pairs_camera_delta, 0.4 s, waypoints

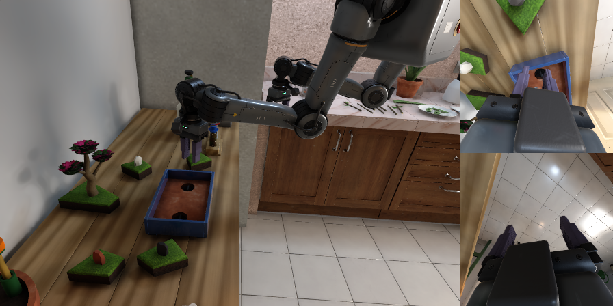R 195 -155 1196, -6 87 48, 74 -29 61, 94. L -123 10 895, -7 87 48, 87 29 -40, 31. Base. Camera 1397, 6 -87 -48

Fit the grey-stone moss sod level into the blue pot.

R: position x=+0 y=+0 z=+0 | L: position x=+6 y=-53 z=+54 rotation rx=-2.1 ry=+29.9 rz=+16.2 | base forward=+0 left=+0 turn_left=+0.0
